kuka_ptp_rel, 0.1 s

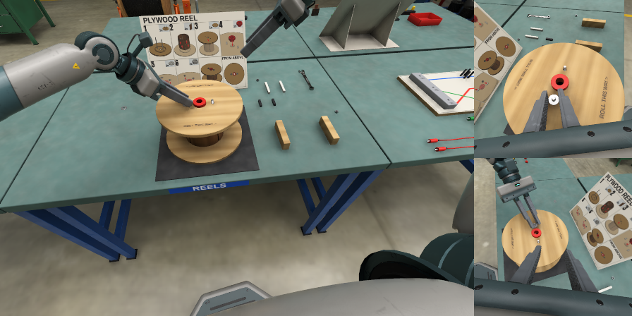R joints 117 52 -109 97 -60 51 -22, 693 -206 1175, 33 57 -75, 86 -51 0, 52. L joints 84 30 -83 90 -86 54 -16, 710 -9 1026, 20 -62 -76, -95 -30 0, 22. Torso joints 728. Base. Camera 129 -21 1446, 59 -16 -79, -26 -97 0

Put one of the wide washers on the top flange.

L: GRIP(36.7)
